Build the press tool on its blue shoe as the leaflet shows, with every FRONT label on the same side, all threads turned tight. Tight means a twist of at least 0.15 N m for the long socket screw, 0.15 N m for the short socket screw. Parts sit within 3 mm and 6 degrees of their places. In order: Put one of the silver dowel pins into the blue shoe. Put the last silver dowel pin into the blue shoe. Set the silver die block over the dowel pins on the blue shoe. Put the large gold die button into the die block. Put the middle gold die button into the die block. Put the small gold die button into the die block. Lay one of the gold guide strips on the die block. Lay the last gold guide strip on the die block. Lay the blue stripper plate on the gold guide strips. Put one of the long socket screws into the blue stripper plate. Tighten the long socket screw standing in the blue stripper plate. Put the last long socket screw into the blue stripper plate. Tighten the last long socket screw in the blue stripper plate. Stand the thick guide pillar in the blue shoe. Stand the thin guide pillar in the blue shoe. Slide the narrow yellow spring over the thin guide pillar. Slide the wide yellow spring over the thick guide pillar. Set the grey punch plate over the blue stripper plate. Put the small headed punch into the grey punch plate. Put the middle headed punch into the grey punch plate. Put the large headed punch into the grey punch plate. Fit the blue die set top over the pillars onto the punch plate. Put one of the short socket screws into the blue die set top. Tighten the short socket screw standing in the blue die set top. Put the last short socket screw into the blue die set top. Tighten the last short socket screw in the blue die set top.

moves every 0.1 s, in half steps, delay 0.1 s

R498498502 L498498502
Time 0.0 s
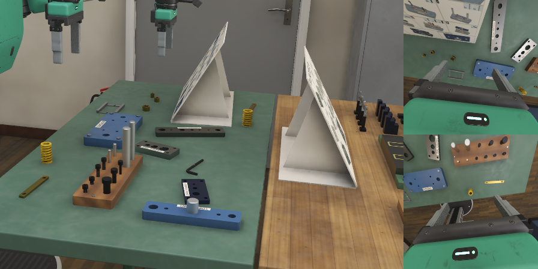C520 R428578583500600500488500401110e348511535 L479592683500600500488500401110e440546768

hold
R498498498500504500500
R496496492500508498500
R494494484500512498500
R492494478500518498500
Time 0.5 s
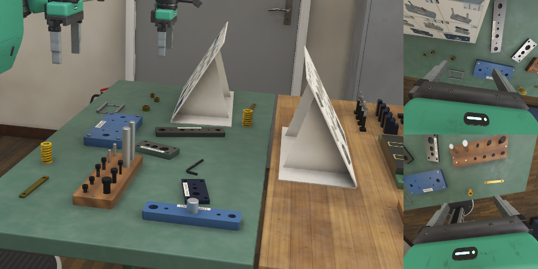C520 R428578581500600500483500401110e347512534 L479592683500600500488500401110e440546768

R492492472500524498500
R490492464500530496500e474506492
R486494458502534496500e468508492
R484494456502538496500e464512490
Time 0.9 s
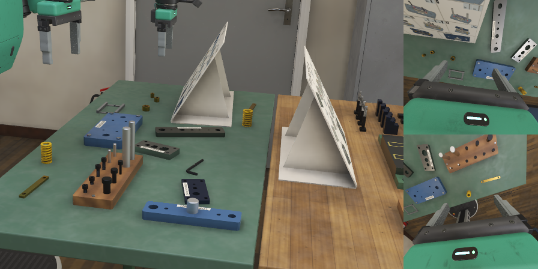C520 R426577574503600501463502407110e340514532 L479592683500600500488500401110e440546768

R483496452504542496500e464520486
R483498448506546496500e462524484
R481500446506550496500e460528484
R479504446506554498500e460532484
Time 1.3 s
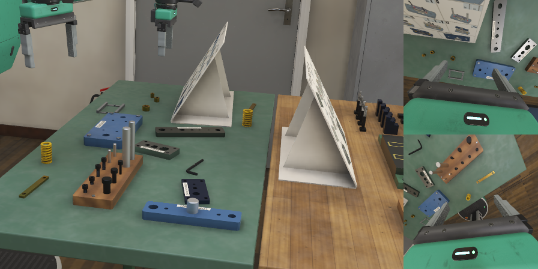C520 R423577562506600503434507425110e331520528 L479592683500600500488500401110e440546768

R477508450510556498500e462536484
R477514452512556500500
R476520454512558500500
R478526458514560502500
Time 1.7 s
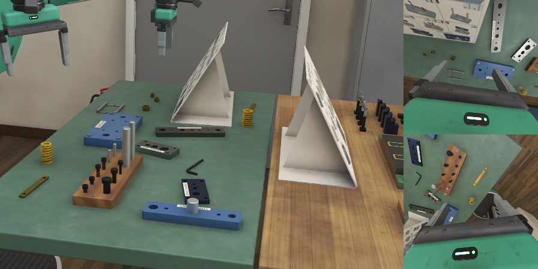C520 R418580551510599508409512459110e322530524 L479592683500600500488500401110e440546768

R482530464516560502500e476558484
R486534470516558504500e484564484
R490540478518558506500e490568484
R496542486518556510500e500568484
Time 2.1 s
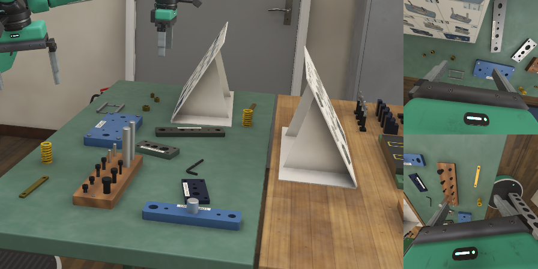C520 R416587544512598517401512504110e317544520 L479592683500600500488500401110e440546768

R502544496518554510500e510568486
R508546504518554512500e518578486
R516544512516552514500e528580486
R522542520516548516500e540572488
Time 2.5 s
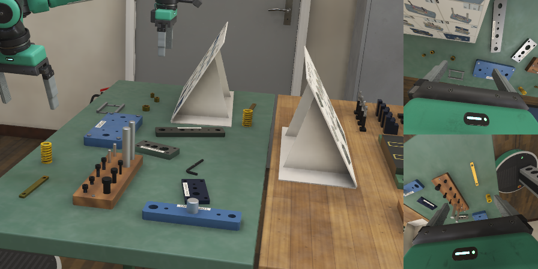C520 R418597544512596525410500543110e320558518 L479592683500600500488500401110e440546768

R528540528514544516500e544568492
R532536536512544516500e552562497 Le500500496
R536530540510542518500e560554497
R540522544508538518500e568544501
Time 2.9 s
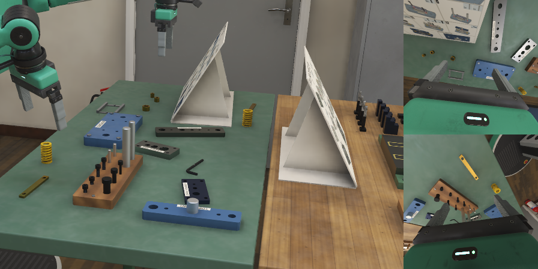C520 R425606550509595530430484569110e330570517 L479592683500600500488500401110e440546768

R541520548504536518500e570532503
R541514550500536518500e568524505
R541508548498534516500e574516509
R539504548496532516500e568506509
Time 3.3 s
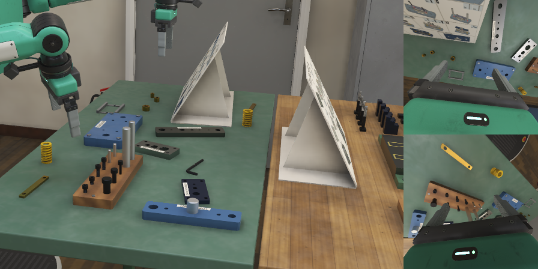C520 R434609560504595530453475585110e344575518 L479592683500600500488500401110e440546768

R538498546492530514500e568498511
R536494544490530512500e566492513
R534492542490528510500e564486515
R530488538488528510500e564480517
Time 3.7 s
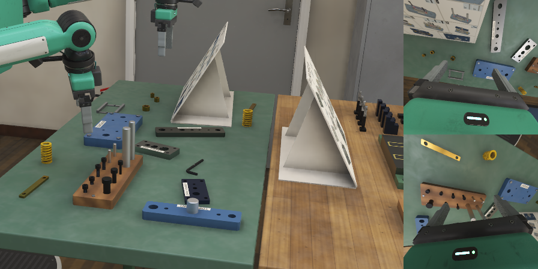C520 R442609569501597524475477594110e357573521 L479592683500600500488500401110e440546768

R528486532486526508500e558476517
R526484530486524506500e554474517
R524484526486524504500e550470517
R520484522486522502500e542476516
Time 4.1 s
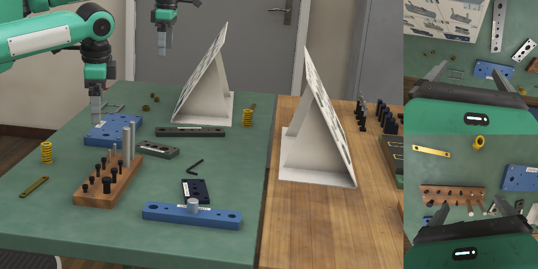C520 R448607575499599514494486599110e368567524 L479592683500600500488500401110e440546768

R518482518488520502500e538474516 Le502500496
R514484516488518502500e532476514
R512486514488516500500e526476512
R510486512490512500500e524478512
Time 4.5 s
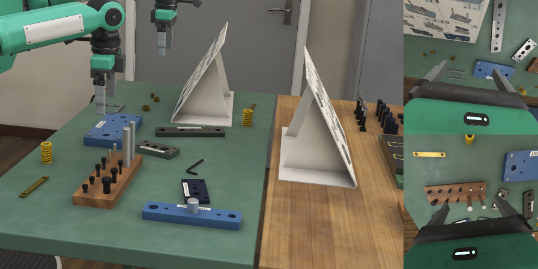C520 R452604578499600505508495600110e374562527 L479592683500600500488500401110e440546768

R508488508492510500500e522482512
R506490506494508498500e514486508
R502492506496506498500
R500494504
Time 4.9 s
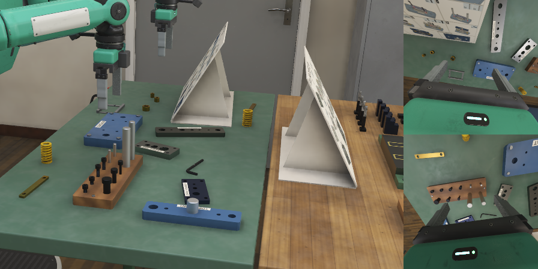C520 R453602579500600500514500599110e377558528 L479592683500600500488500401110e440546768

hold
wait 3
R496496504
hold
R496496504
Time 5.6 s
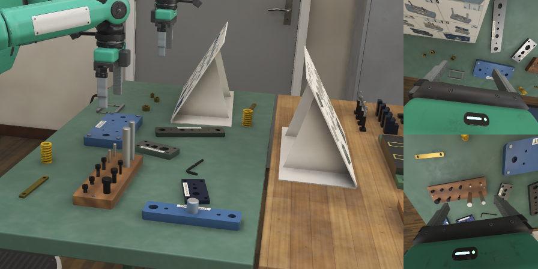C520 R453602580500600500514500599110e377558528 L479592683500600500488500401110e440546768

hold
hold
R498512502500500500460
R498532502500500500460
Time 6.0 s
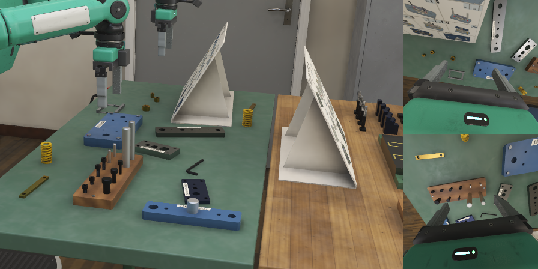C520 R453603580500600500514500599102e377559528 L479592683500600500488500401110e440546768

R498556502500500500460
R498570502500502500460
R498570502498502500460
R498562502
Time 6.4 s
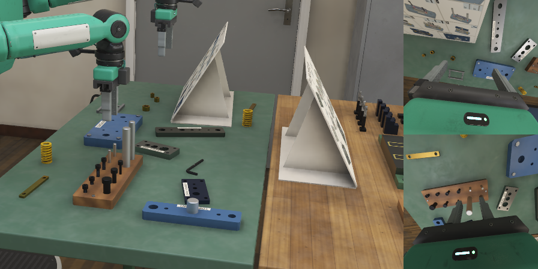C520 R453617580500600500515500599021e376564528 L479592683500600500488500401110e440546768

R498544504500500500500
R498530504
R498512504
R498504502
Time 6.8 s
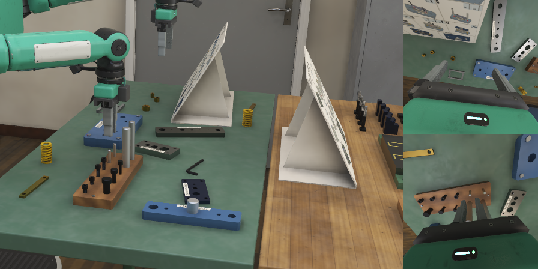C520 R453624580499600500515500599021e376566528 L479592683500600500488500401110e440546768

hold
hold
hold
R496512500
R496526500
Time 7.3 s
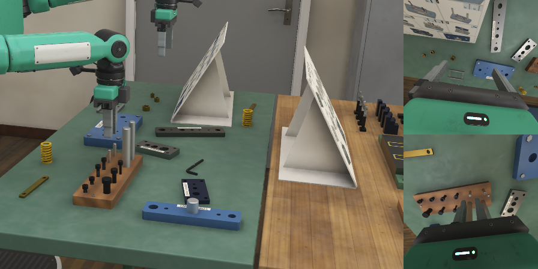C520 R453625580500600500515500599021e376567528 L479592683500600500488500401110e440546768

R496538500
R498540500500500498500e504506502
R498538500e500508500
R498530500
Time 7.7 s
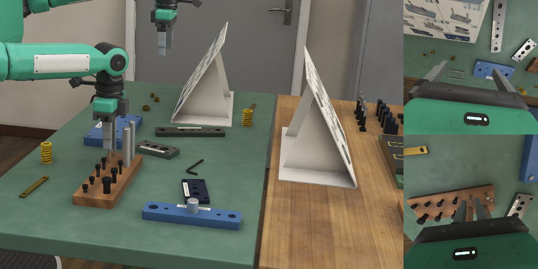C520 R453634579500600500515500599021e376569527 L479592683500600500488500401110e440546768

R498526502
R498522502
R498512502
hold
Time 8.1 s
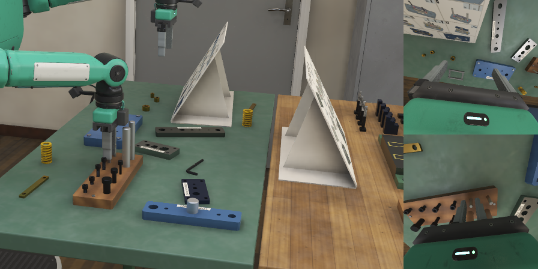C520 R452639579500600500515500599021e376571528 L479592683500600500488500401110e440546768

hold
R498496502500500500478
hold
hold
hold
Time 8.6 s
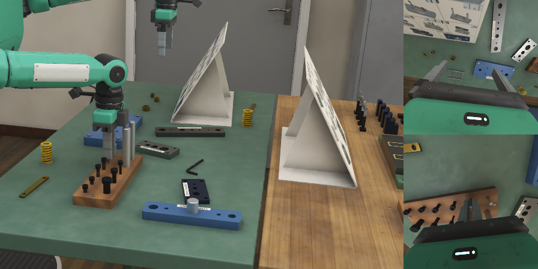C520 R452639579500600500515500599006e376571528 L479592683500600500488500401110e440546768

hold
hold
R498482502
R498464504
R498442510
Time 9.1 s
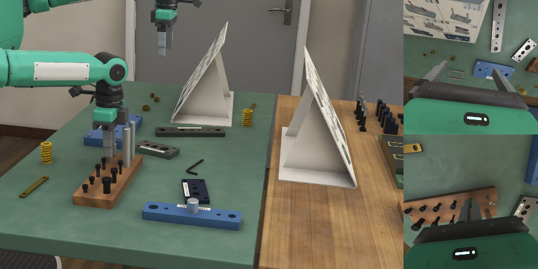C520 R453635579500600500515500599006e376570527 L479592683500600500488500401110e440546768

R496430520
R495438548
R495454578e546482522
R493472596e556488533
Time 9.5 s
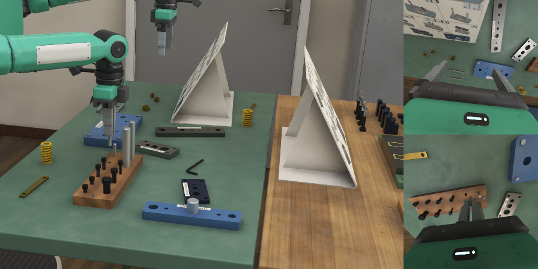C520 R452623589500600500515500599006e380566530 L479592683500600500488500401110e440546768

R493486602e560494537
R491494602e562500541
R491492602e564496547 Le500500496
R491492602
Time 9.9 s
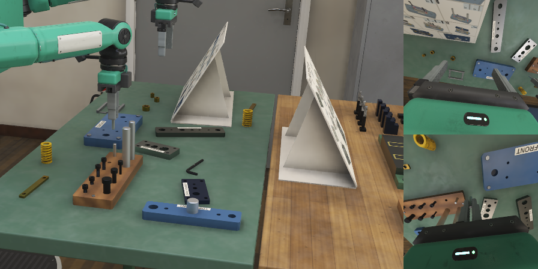C520 R451621610500600500515500599006e392564538 L479592683500600500488500401110e440545768

R493494602
R495502598
R493516590
R495534564
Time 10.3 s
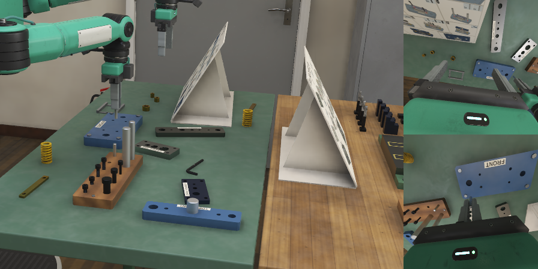C520 R450622630500600500515500599006e405565549 L479592683500600500488500401110e440545768

R496546536
R496544514
R498530504
R498514500
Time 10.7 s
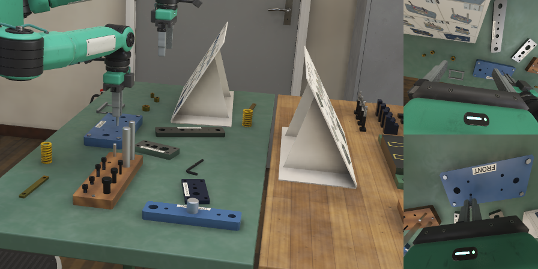C520 R449631635500600500515500599006e408570553 L479592683500600500488500401110e440545768

R498504502
hold
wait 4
R498498498
hold
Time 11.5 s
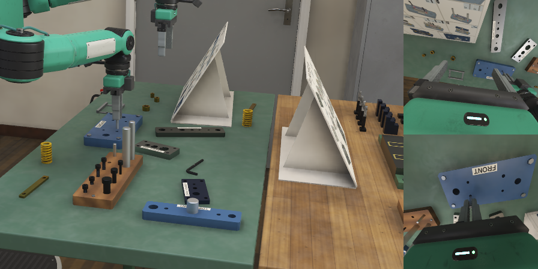C520 R449632635500600500515500599006e408570552 L479592683500600500488500401110e440545768

hold
hold
R498506500
R498514500500502500500
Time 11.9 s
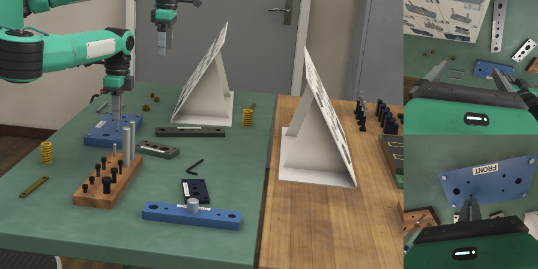C520 R449632635500600500515500599006e408571552 L479592683500600500488500401110e440545768

R498522500e504504506
R498524500e504504506
R498526498e502512504
R500522498
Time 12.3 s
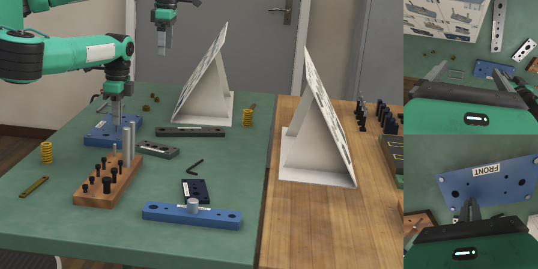C520 R449637635500600501516500599006e408572553 L479592683500600500488500401110e440545768

hold
R498502498
hold
hold
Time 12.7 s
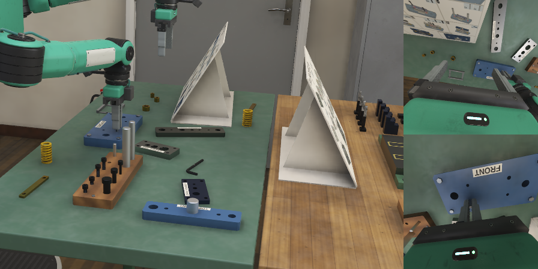C520 R449639635500600501516499599006e408573553 L479592683500600500488500401110e440545768

R500498498498500500510
hold
hold
hold
